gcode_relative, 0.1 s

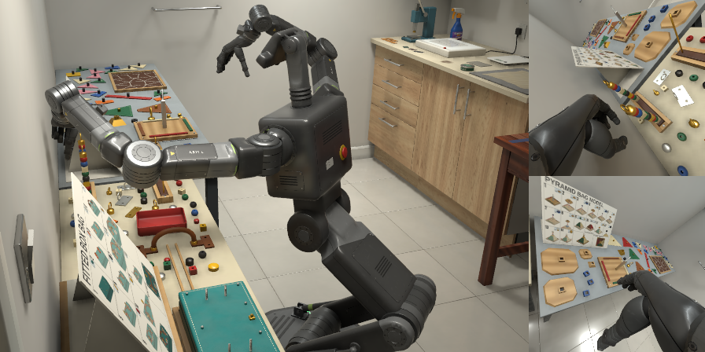R 442 -241 321, 0 0 -100, 100 0 0, 96, tips 15 -12 123, 21 106 124, 4 106 125, -13 107 122, -28 104 102. L 613 400 190, 12 16 -98, -62 78 5, 13, tips 15 -27 124, 15 -66 125, 6 -43 75, -10 -40 66, -22 -39 59. Base. Camera -656 1508 826, 44 -80 -41, -87 -49 1

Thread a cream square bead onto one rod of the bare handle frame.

T2 G91 G1 X0.9 Y1.1 Z-8.8 A0.0 B0.0 C0.0 S12.7
